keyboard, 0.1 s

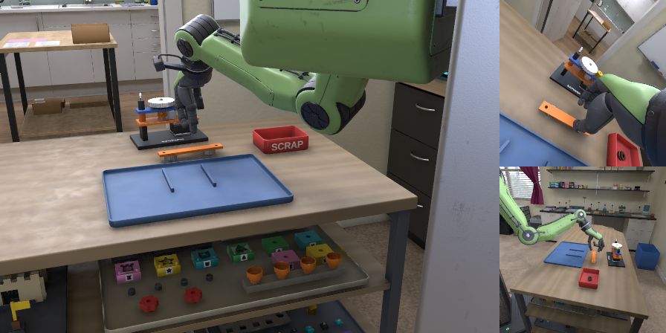R -130 310 1076, 8 100 4, -34 -1 94, 32, tips 16 23 124, 23 70 125, 6 70 125, -11 40 66. Base. Camera 1245, 0 36 93, 100 1 0

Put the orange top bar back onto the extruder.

> f1
